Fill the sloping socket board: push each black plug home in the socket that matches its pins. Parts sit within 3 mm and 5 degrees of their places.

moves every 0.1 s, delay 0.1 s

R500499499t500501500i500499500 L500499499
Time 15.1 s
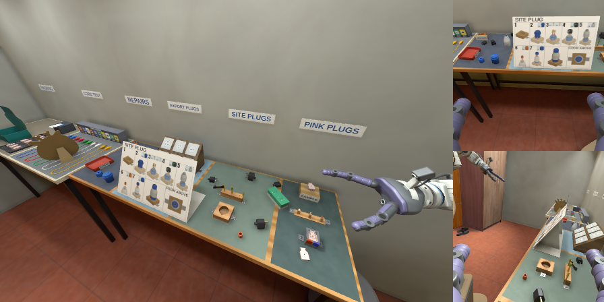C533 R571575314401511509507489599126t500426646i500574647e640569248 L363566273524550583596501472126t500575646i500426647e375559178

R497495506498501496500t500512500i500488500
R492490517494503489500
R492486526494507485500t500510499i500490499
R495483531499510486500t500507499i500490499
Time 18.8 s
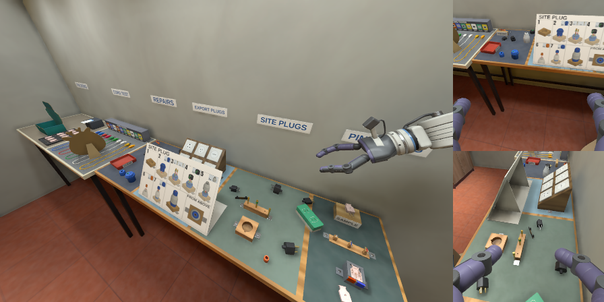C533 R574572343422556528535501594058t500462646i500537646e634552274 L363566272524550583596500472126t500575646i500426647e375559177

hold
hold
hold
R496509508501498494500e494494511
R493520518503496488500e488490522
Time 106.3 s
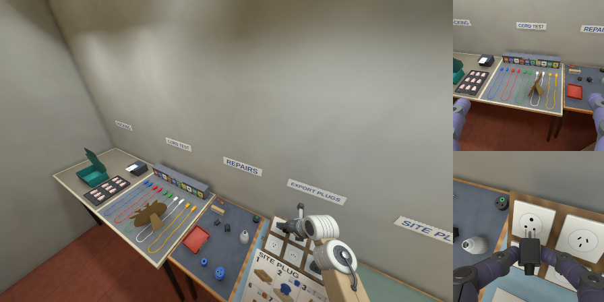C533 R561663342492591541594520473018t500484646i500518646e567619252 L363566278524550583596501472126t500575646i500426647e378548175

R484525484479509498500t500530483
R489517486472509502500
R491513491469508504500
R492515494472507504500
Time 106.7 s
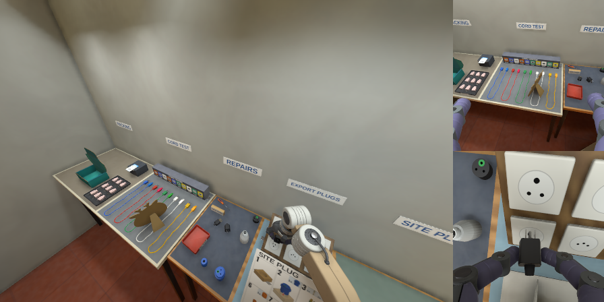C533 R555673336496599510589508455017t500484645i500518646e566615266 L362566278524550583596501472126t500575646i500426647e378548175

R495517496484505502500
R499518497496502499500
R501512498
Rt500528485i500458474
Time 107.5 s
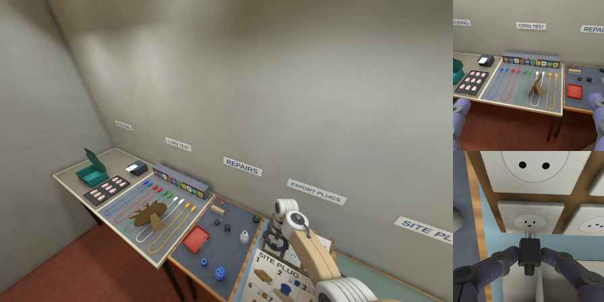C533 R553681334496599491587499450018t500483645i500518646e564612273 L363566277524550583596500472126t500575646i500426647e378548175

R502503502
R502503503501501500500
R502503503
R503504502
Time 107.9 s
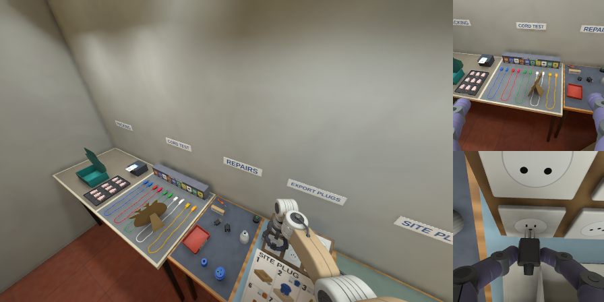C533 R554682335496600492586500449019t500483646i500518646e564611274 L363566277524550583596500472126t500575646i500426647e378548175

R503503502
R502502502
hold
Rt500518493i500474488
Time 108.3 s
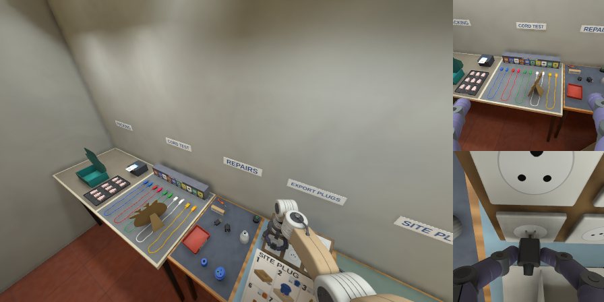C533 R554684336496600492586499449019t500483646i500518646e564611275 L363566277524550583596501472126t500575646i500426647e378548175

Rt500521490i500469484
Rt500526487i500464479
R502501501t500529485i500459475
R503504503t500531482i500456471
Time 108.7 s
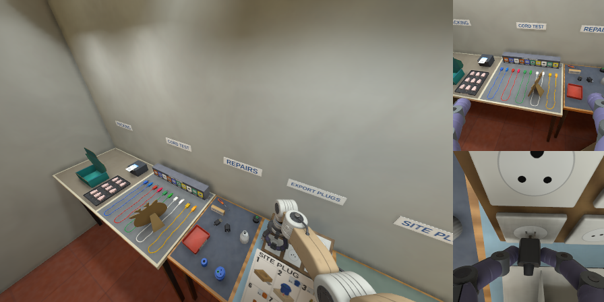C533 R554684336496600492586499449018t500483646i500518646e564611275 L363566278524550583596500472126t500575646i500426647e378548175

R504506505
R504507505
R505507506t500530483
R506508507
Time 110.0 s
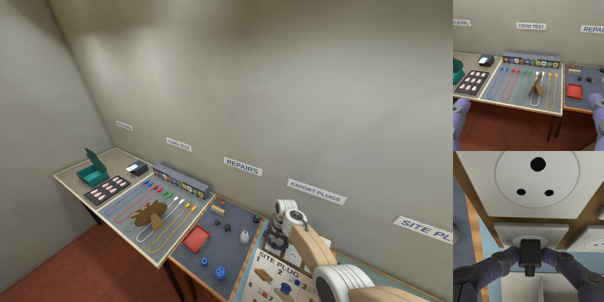C533 R555685338496600492586500449020t500483645i500520646e564610276 L363566278524550583596501472126t500575646i500426647e378548175

R511465487501506501500t500493500i500507500
R530463489503512501500t500478500i500520500
R545466492504515501500
R551469492505516501500t500486500i500513500
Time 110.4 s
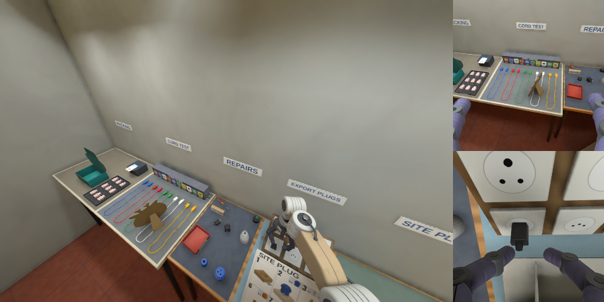C533 R562672334494600496580502440048t500467646i500532646e568615268 L363566277524550583596500472126t500575646i500426647e378548175

R552472492505515500500e514505487
R552473490504515499500e513504489
R553475486505514498500
R554477483505514498500
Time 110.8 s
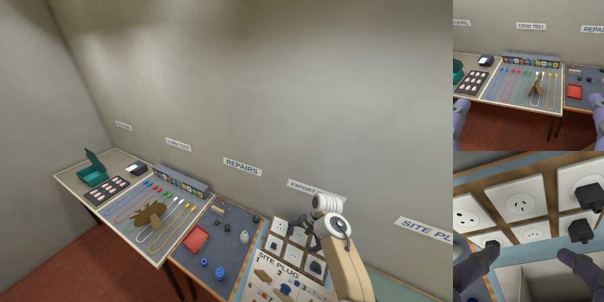C533 R583661331494600505565508425065t500459646i500540646e573617262 L362566278524550583596501472126t500575646i500426647e378548175

R553480480505512497500
R551483477505510496500
R551487472505508494500
R548492469505507494500
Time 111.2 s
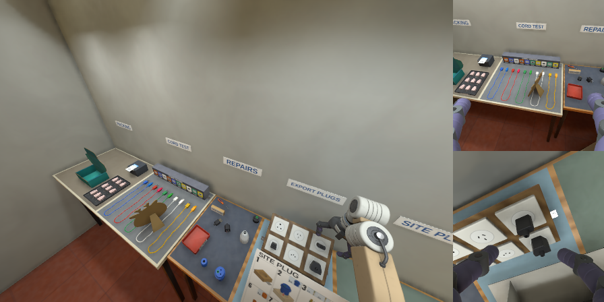C533 R602654324498599513554511416065t500459646i500540646e578618258 L362566278524550583596501472126t500575646i500426647e378548175

R547496465504506493500
R546499463504505491500
R546501463503505490500
R546503463502507490500
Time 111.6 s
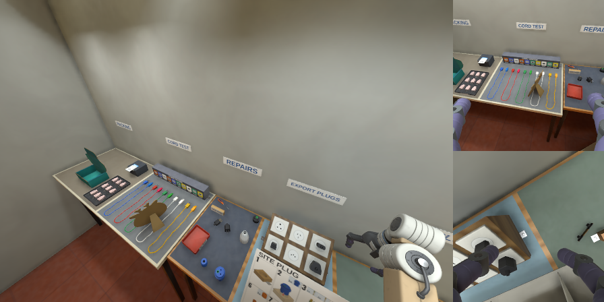C533 R624652308511597520547512413065t500459646i500540646e579620246 L362566278524550583596500472126t500575646i500426647e377548175

R545504465501509490500
R546506465501511489500
R547508465500514488500
R545510467499516488500
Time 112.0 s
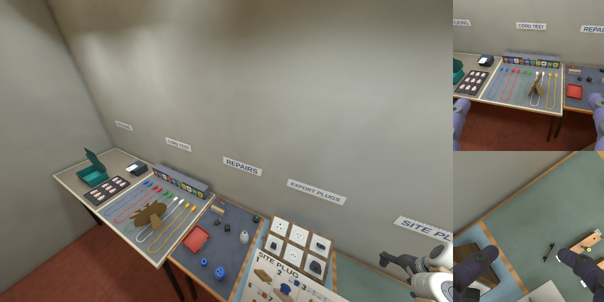C533 R643654294527594519536508407065t500459646i500540646e581620238 L362566278524550583596501472126t500575646i500426647e377548175

R542513465499517487500
R536517461499517486500
R526521456499516486500e513488451
R516525452499514486500e508485449
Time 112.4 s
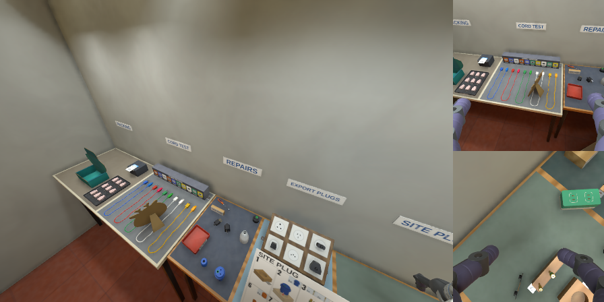C533 R658659281545589510517503401065t500459646i500540646e585618228 L362566278524550583596501472126t500575646i500426647e377548175

R507527450499511486500
R501528449499509486500
R497528449499507487500
R494528450499506488500
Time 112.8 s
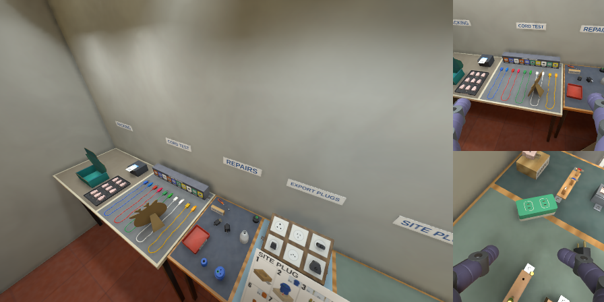C532 R662671258565576499499500400065t500459646i500540646e583612207 L362566278524550583596501472126t500575646i500426647e377548176

R491528452499505488500e476496485
R490526455500505489500e479497490
R491521464500503491500e484498494
R493515475500502493500
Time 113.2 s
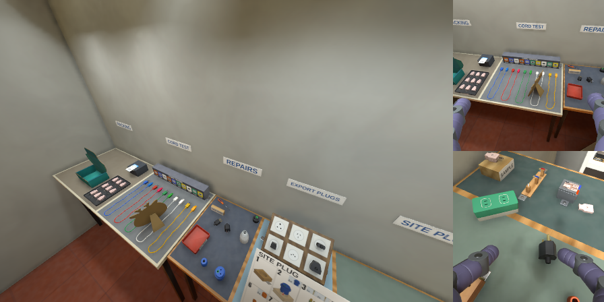C532 R659681238576565493491500400065t500459646i500540646e575611203 L362566278524550583596501472126t500575646i500426647e378548176

R496508488
R499503496
hold
hold
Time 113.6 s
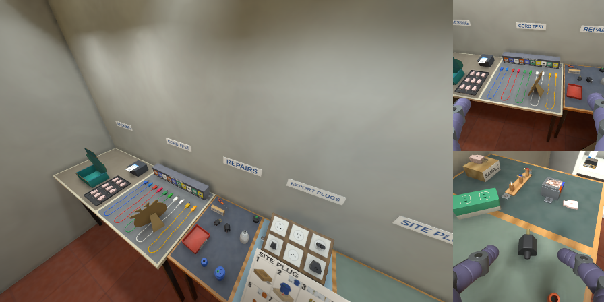C532 R657684233579562493490501400065t500459646i500540646e573611202 L362566278524550583596501472126t500575646i500426647e378548176

hold
hold
R501501502
hold
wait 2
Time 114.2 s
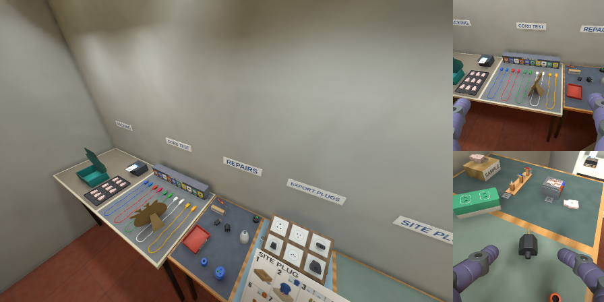C532 R658685233578562493490501400065t500459646i500540646e573611203 L362566278524550583596501472126t500575646i500426647e378548176

hold
R508511499t500505500i500495500
R516524498
R521531498t500505500i500495500
R521531499t500505500i500495500
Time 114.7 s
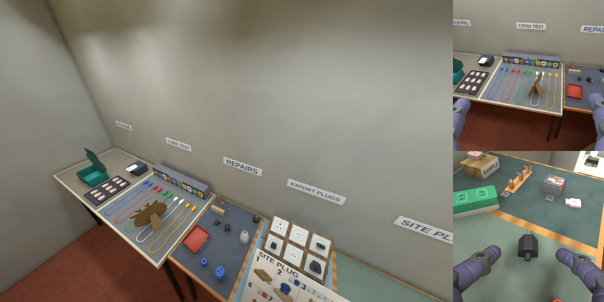C532 R662691233579561493490501400057t500463646i500537646e578613209 L362566278524550583596500472126t500575646i500426647e378548176

R517525499t500505500i500495500
R512518499t500505500i500495500
R506510499t500505500i500495500
Rt500505500i500495500
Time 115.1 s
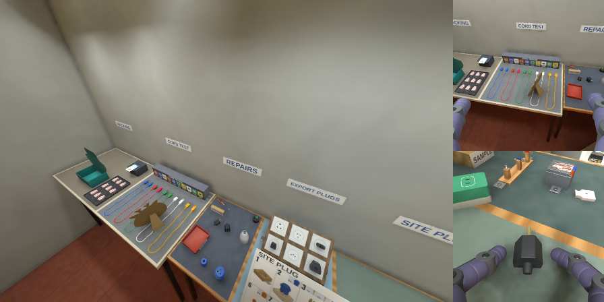C532 R668701232579561493490501400046t500469646i500531646e583616216 L362566278524550583596501472126t500575646i500426647e377548176

R501500500499500500500t500505500i500495500
Rt500505500i500495500
Rt500505500i500495500
Rt500505500i500495500
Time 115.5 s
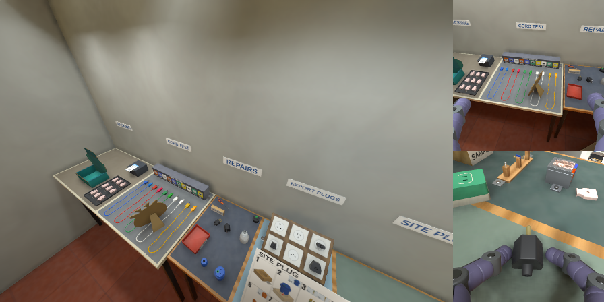C532 R668701232579561492490500400034t500475646i500525646e583616217 L362566278524550583596501472126t500575646i500426647e377548176

Rt500505500i500495500
Rt500508497i500487496
Rt500520491i500469486
R500500501t500530484i500456474
Rt500531484i500455473
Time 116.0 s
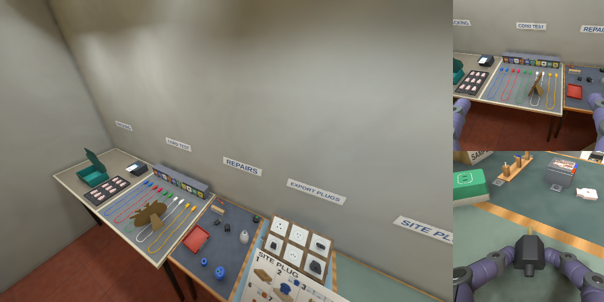C532 R668701232579561492490500400026t500479645i500522646e583616217 L362566278524550583596501472126t500575646i500426647e377548176

Rt500531484i500454473
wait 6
R500485500
R501469502e494490473
R502458509501498500500e496487469
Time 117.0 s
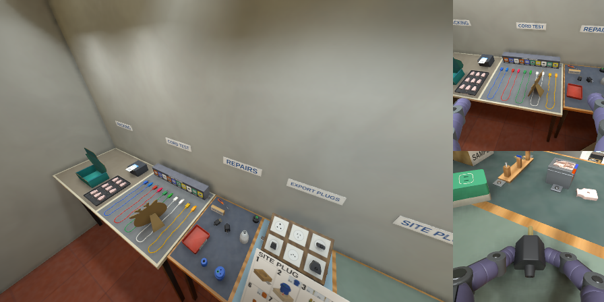C532 R668699232579561492490500400026t500480645i500522646e583615215 L362566278524550583596501472126t500575646i500426647e377548176

R504454520502496500500
R506455533503493501500
R507461542503491501500
R506464547504490502500e512496496
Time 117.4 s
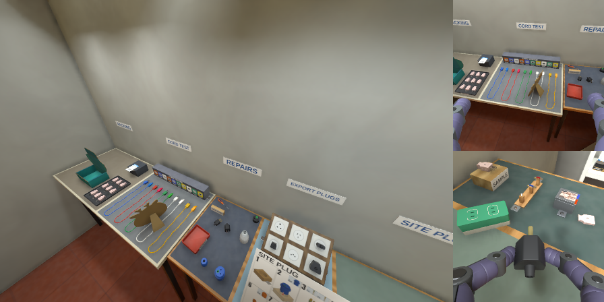C532 R669682240578562498495502400026t500480645i500522646e582611204 L362566278524550583596501472126t500575646i500426647e378548176

R504466549504490502500e515497499
R501467550503490503500e516498503
R499469551503489503500e515500507
R495472551502489504500e515502510
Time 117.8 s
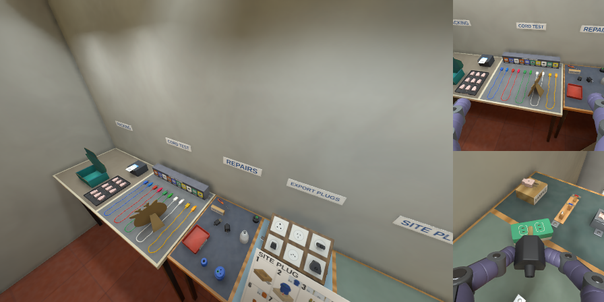C532 R670666262575565513511507401026t500480645i500522646e588610205 L362566278524550583596501472126t500575646i500426647e377548176

R491474552501489505500e514503514
R486477552501489506500e513505519
R481481552500489506500e511506523
R475487550498490507500e509508526
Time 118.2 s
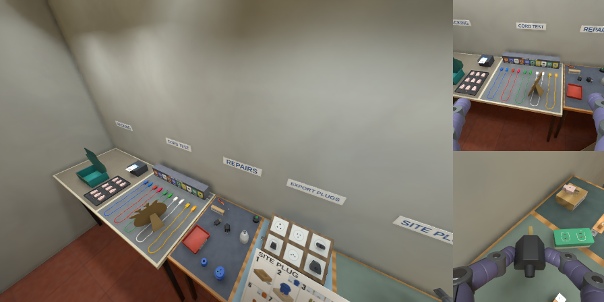C532 R666657281568569524524510403026t500480645i500522646e593611210 L362566278524550583596501472126t500575646i500426647e377548176

R470491549497490508500e507508529
R466494547497489508500
R462496544497488507500
R458497540498485506500
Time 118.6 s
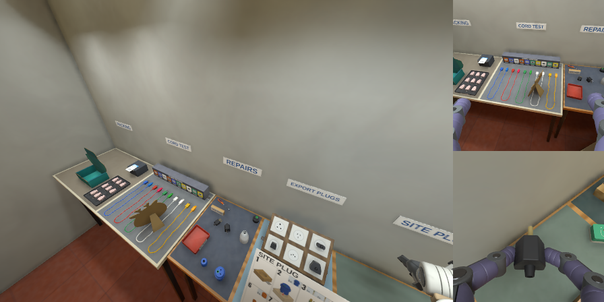C533 R652653303556577531538509408026t500480645i500522646e597614224 L362566278524550583596501472126t500575646i500426647e377548175

R455495536499482506500
R453493529502478504500
R449492525503475502500
R447495522501477502500
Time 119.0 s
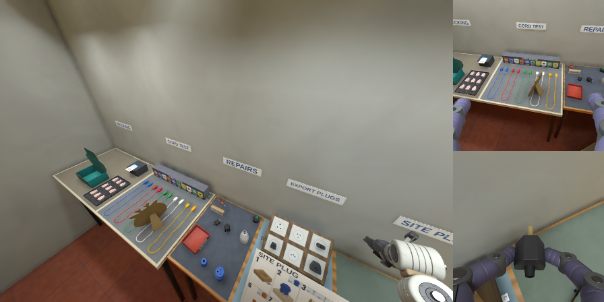C533 R632651318540580544562512422026t500480645i500522646e581620231 L362566278524550583596501472126t500575646i500426647e377548175

R447499521498482503500
R447503521494486504500
R447506521492489504500
R446509520490491504500
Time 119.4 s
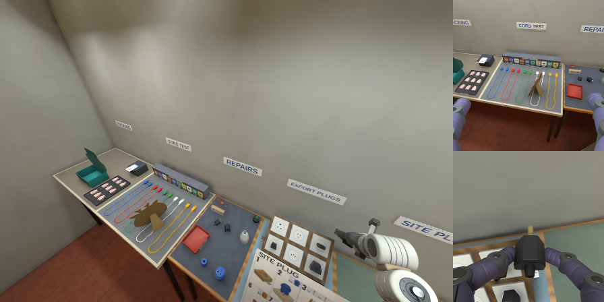C533 R613651326527583549577512438026t500480645i500522646e579620234 L362566278524550583596500472126t500575646i500426647e378548175

R447511519488493505500
R447510519487494505500
R447510519487495505500
R447511519486496504500
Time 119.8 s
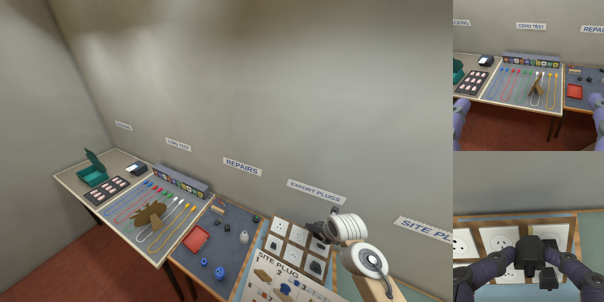C533 R587656335516592536584506446026t500480645i500522646e585619251 L362566278524550583596501472126t500575646i500426647e378548175

R447513520485497504500
R449514521485497505500
R456515521485497506500
R475516518486498506500
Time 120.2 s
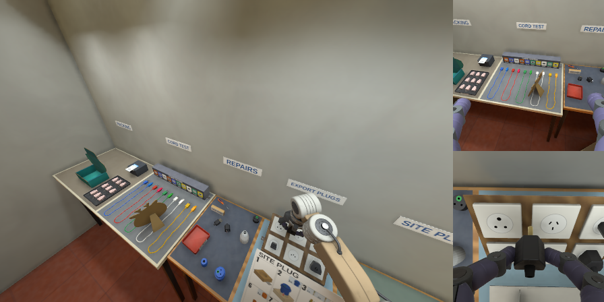C533 R568661342511598518586500448026t500480645i500522646e577615266 L362566278524550583596500472126t500575646i500426647e378548175

R493516515489499506500
R501511508493500505500
R502504502
hold
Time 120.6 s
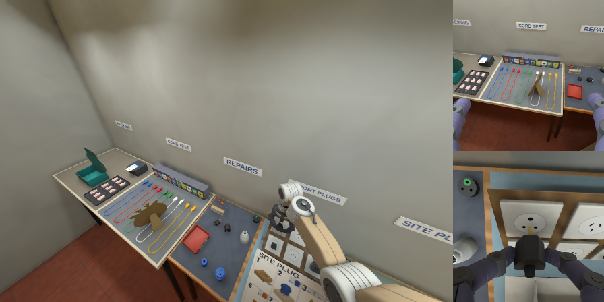C533 R561668347503600501587498450026t500480645i500522646e568608279 L363566277524550583596501472126t500575646i500426647e378548174

hold
Rt500530485i500454472
hold
hold
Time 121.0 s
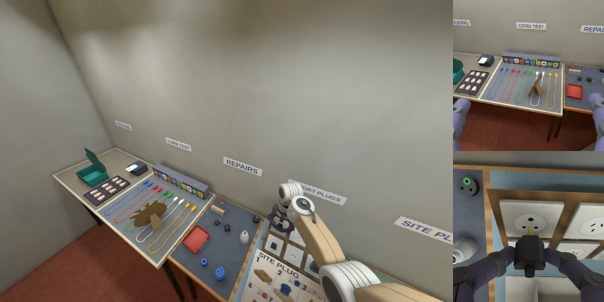C533 R561668347503600502587498450026t500480645i500522646e568609279 L363566277524550583596500472126t500575646i500426647e378548175

R502498499
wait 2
R501499499
hold
R502500500
R502501501
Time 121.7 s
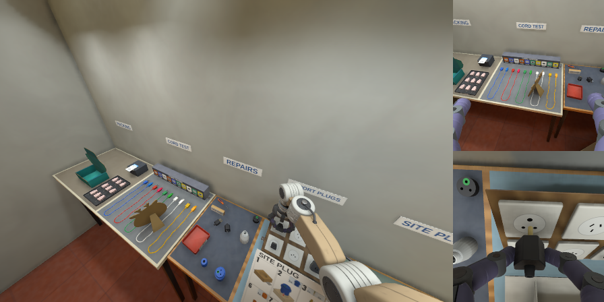C533 R561668347503600502587498450026t500480645i500522646e568609279 L363566277524550583596500472126t500575646i500426647e378548175

R503502502
R503503503
R503504503
R503504502
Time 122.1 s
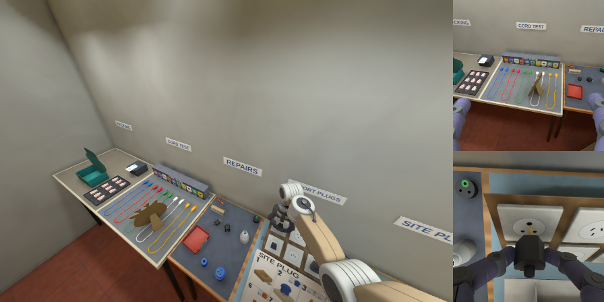C533 R562669349503600502587498450026t500480645i500522646e568608280 L363566277524550583596501472126t500575646i500426647e378548175

R503503502
hold
R502500500
hold
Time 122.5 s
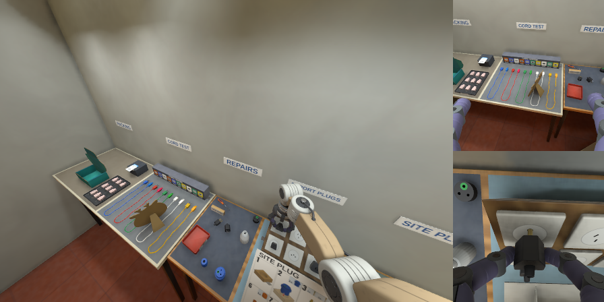C533 R563671350503600502587499450026t500480645i500522646e569607281 L363566277524550583596500472126t500575646i500426647e378548175

hold
R503502501
R504504503
R504506505
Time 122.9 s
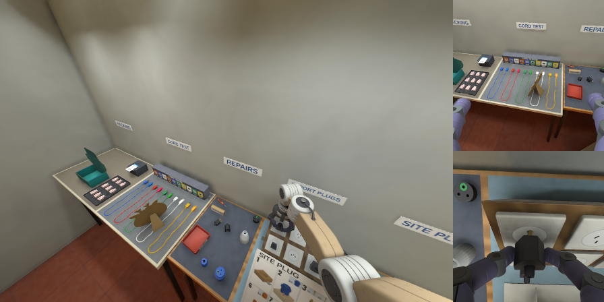C533 R563672351503600502587499450026t500480645i500522646e569606282 L363566277524550583596500472126t500575646i500426647e378548175

R505507505
R505507505
R506508506501500499500e505496506
R505506505
